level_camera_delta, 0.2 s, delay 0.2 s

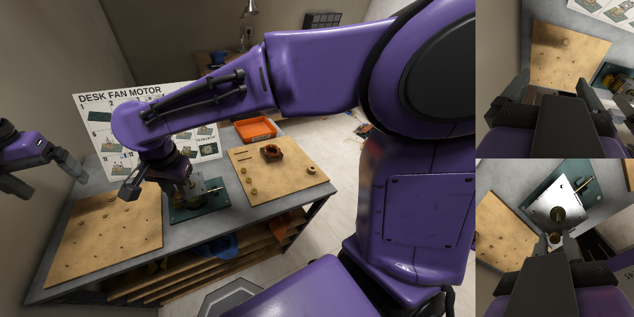R -157 365 228, 0 100 0, 99 0 -13, 31. L -415 299 209, 0 100 0, 92 0 39, 94. Base. Head -23 46. Camera 477, 0 72 70, 100 0 0

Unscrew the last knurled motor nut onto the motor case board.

R500500500500508500500 L500500500 B500500500
